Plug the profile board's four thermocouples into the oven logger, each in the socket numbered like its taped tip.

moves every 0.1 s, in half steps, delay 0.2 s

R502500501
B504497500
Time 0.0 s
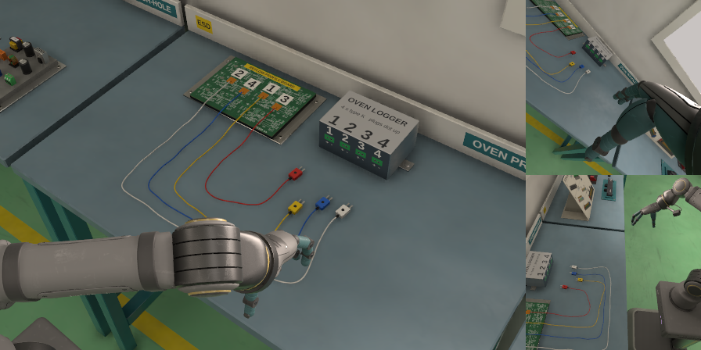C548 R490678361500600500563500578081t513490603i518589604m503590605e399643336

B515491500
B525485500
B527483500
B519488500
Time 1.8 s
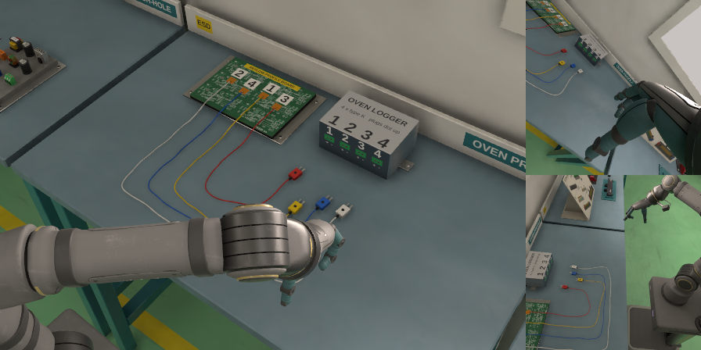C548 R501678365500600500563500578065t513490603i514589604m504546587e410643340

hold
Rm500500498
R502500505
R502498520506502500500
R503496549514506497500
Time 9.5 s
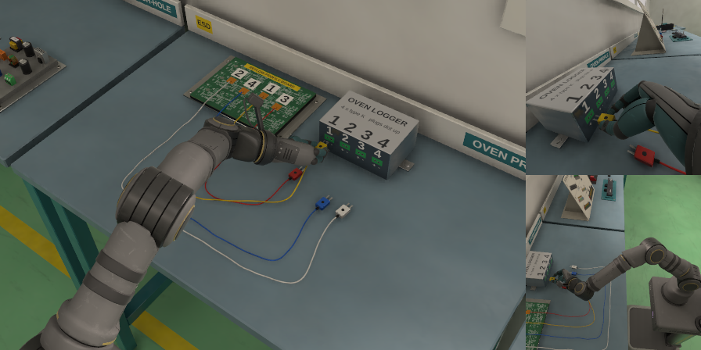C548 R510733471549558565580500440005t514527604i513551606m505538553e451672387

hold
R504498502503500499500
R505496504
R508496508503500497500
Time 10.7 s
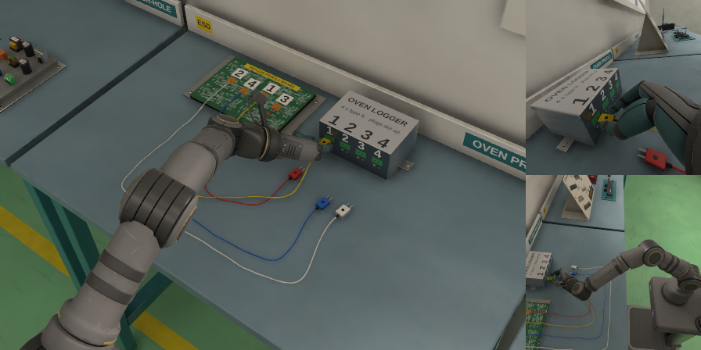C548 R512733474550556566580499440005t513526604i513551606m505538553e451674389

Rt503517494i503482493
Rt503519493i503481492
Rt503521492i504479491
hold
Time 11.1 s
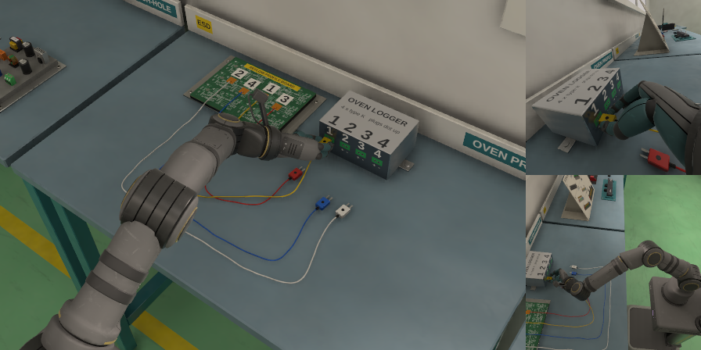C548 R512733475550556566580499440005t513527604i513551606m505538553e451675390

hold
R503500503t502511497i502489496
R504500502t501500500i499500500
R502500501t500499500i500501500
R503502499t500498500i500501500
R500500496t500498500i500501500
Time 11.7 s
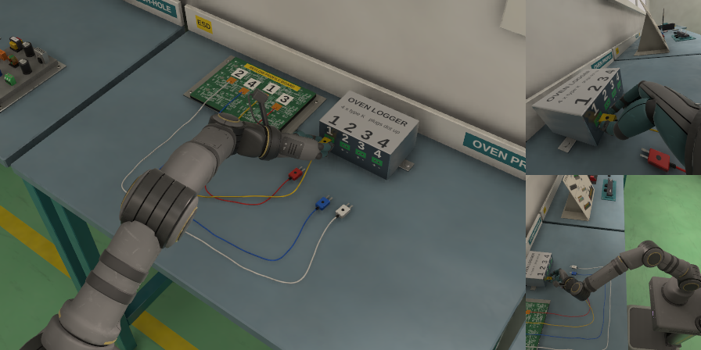C548 R512733475550556566580499440005t512527604i513552606m505538553e451675390

R496498490499500502500i500501500
R485498479
R476500468497500503500t500502500i500495499m500499510
R477502471t501504501i501493500
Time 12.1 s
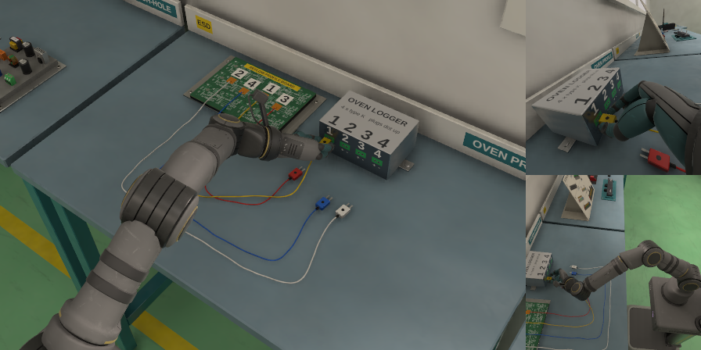C548 R512733474550556566580500440009t512524604i513554606m505538553e451675389

R484504480i500495500e503488488
Rt500504500i500501500
R497504497i500499499
R500502500t501509497i502489497m500500499
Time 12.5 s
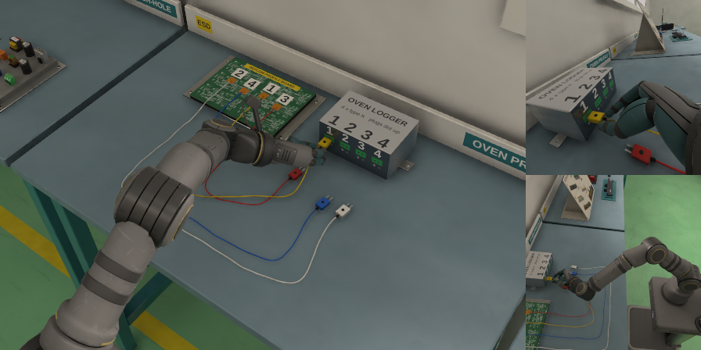C548 R509734470549558565580500440003t513527605i513549606m506537562e451671387

R501502503t500502500i500497500m499500500
R502500505t500505499i500496499
R502500505t501511496i502490495m500500498
R507500509t502519492i504482491
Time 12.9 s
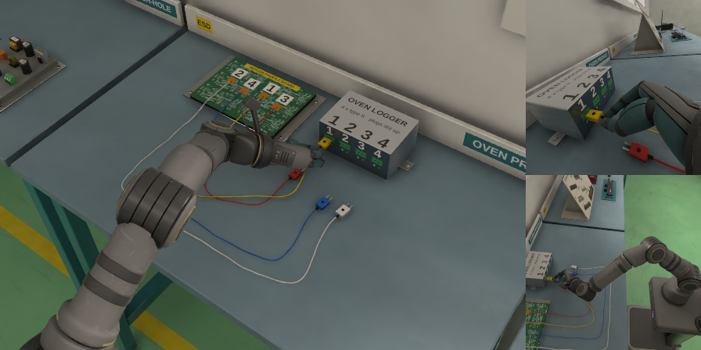C548 R508734470549558565580500440000t513533604i514544605m505537562e451671386

R510498513t502516493i503484492m501500497
R511498515t502515493m500500497
R511500520i503484492
R513500521i503485492m500500497
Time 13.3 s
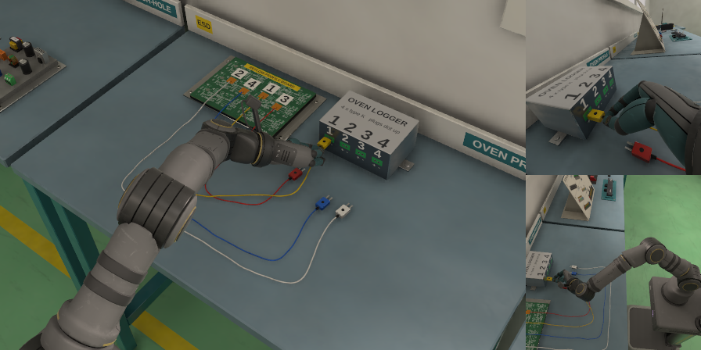C548 R509734471549558565580500440000t513536603i514543604m505537560e451672387

R511502520t502514494i502486493
Rt502513495m500500497
Ri502486494
R509498519503498499500t502513494m500500498
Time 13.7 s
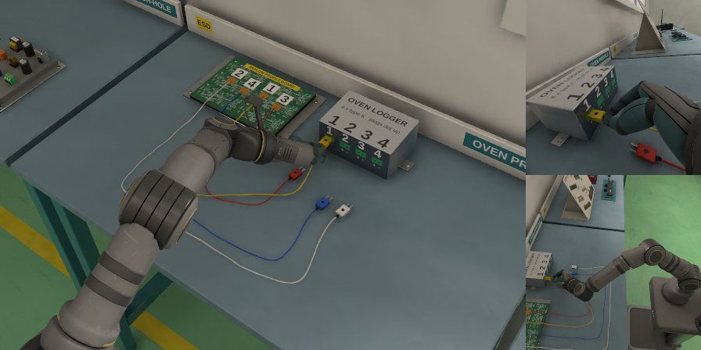C548 R510734472549558565580500439000t512536602i514543604m505537557e452674388

Rm500500498
Rt501511495i500488494
Rt501510496i500490495m500501498
R508496518t502508497i499492496m500501500
R504498512t502500500i497502501m500500504
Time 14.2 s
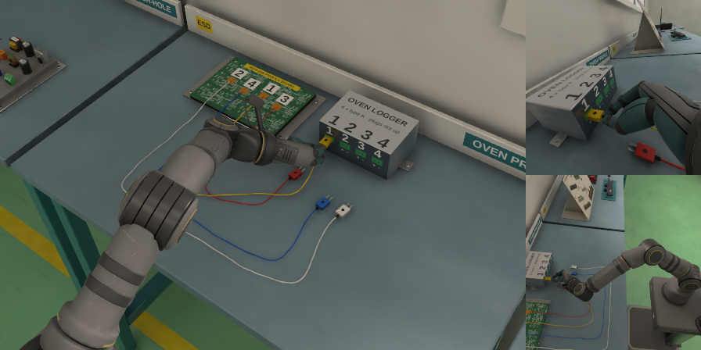C548 R509735471549558564579500439000t513536603i517542604m505537554e452674388

R501500503t505490502i498515505
R503500499t505487502i498519505m500498507
R502494496t505490502i496519505m500499506
R499484491t503489501i496526504
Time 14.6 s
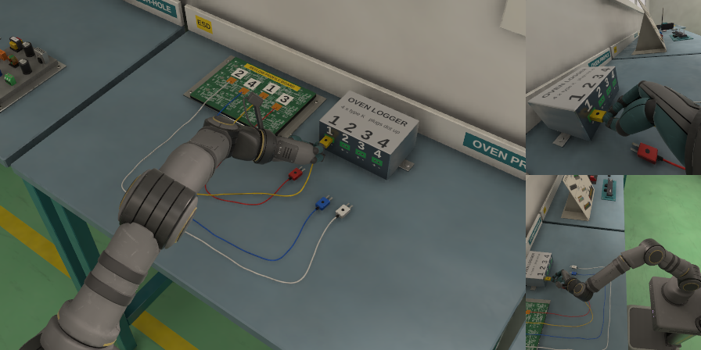C548 R509734472549558565580500440000t508535603i516537601m505537556e452674388

R498476478500502500500i495527503
R494472458500506500500t500495500i496525501
R490472431500508500500i498516500
R482476412500508500500i501497500
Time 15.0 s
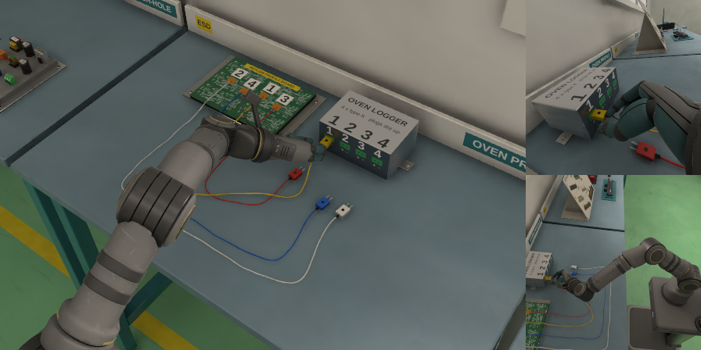C548 R508732472549558566580500440011t513521604i513554605m505536562e451672387

R480484396500508500500i502490500
R480494386500508500500
R482508386497510501500i501494500
R484520392497510501500
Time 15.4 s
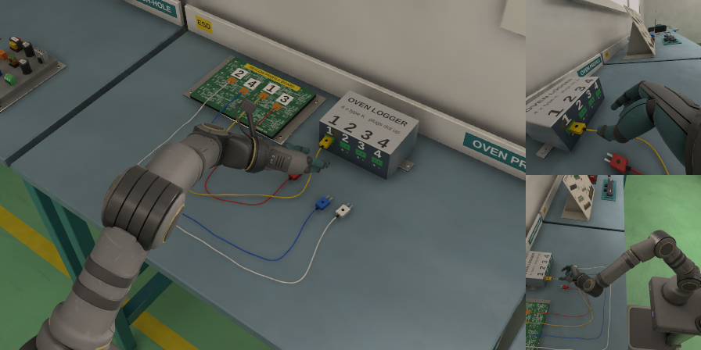C548 R506728460552557564578500437018t513519604i512565605m505536562e449663379

R486528408499510502500
R490532431500510500500
R492528456
R498518478
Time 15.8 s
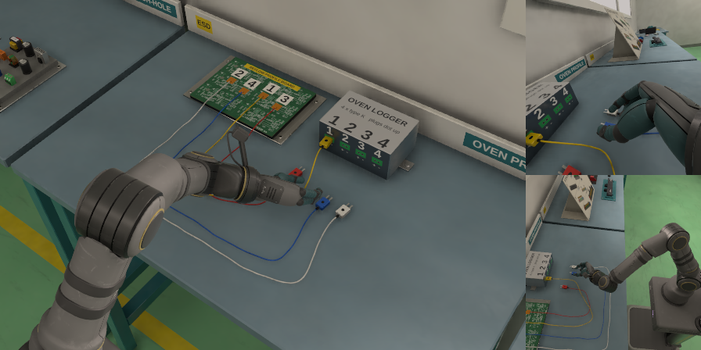C548 R503730442554558561575500434016t513519604i513559605m505536562e444655372

hold
R502502496
hold
hold
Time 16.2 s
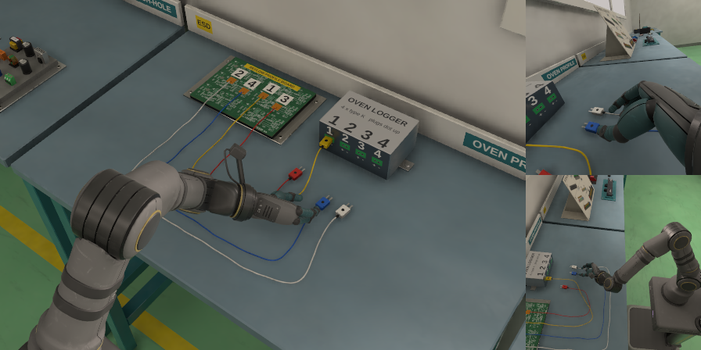C548 R502734437556557560573500431016t513519604i513559605m505536562e444655371

R514514514500502500500
R526528526
R535538536
R533538535
R526532526
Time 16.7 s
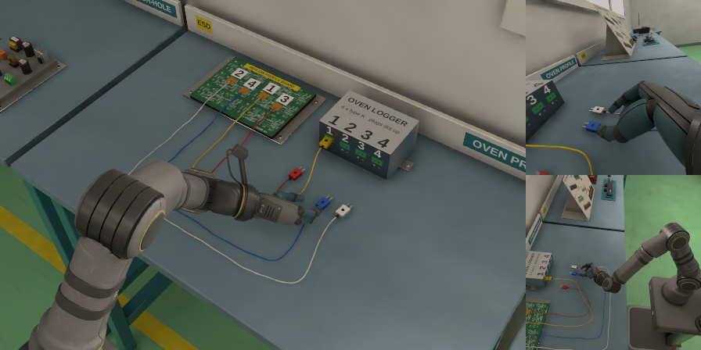C548 R504736438557557559572500431016t513519604i513559605m505536562e446657373

R517526516t500502500i500498500
R510518508500500500500t500504500i500496500
R507510505i500495500
R503504503t500504500i500495500
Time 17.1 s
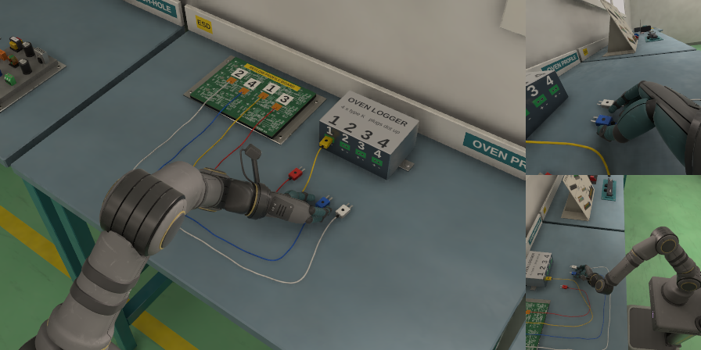C548 R508741443557557559572500431015t513520604i513559605m505536562e450662377

R503504503t499504500i500495500
R503504503t499504500i500495500
R503502503t499504500i500495500
R503492503t499500500i500499500
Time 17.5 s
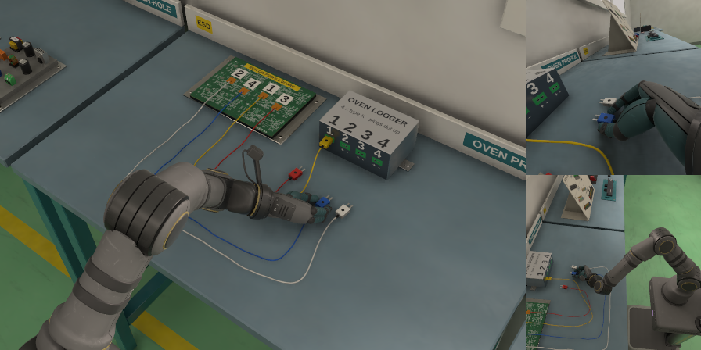C548 R509742444557557559572500430009t514524604i513554605m505536562e451663378

R505480504t500508498i501492497m500500499
R507462503500498500500t501516494i503484493m500500497
R516446502500494500500i502485495
R536438508500492500500t501509497i501492497m500500497
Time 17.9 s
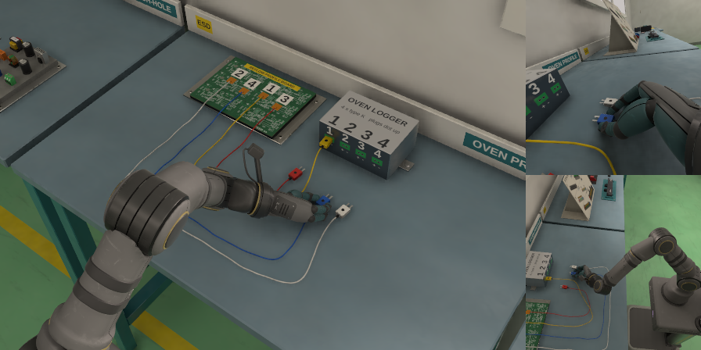C548 R510741444557558559572500430006t513525605i513551606m505536562e451663378

R558438516500492500500m500500497
R580454527500492500500e522510488
R589474535500490500500m500500497
R585498540500490500500t501510497i502491497
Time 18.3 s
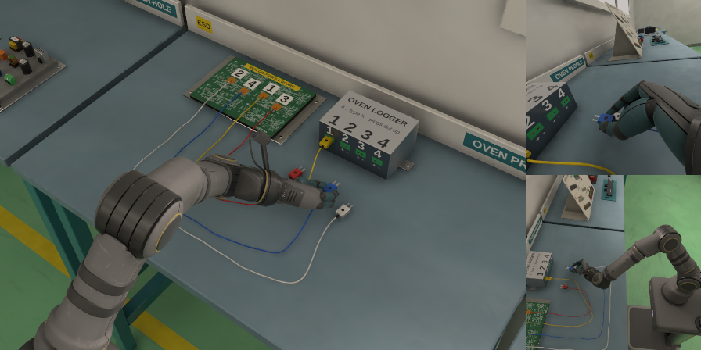C548 R514733445555558560574500433005t513526604i513551605m505536558e449660375

R572512541500490500500t501512496i502488496m500500497
R550520536500490500500t501514495i502486495
R532520528502492501500t501516495i502484494
R517514516t501518494i503482493m500501499
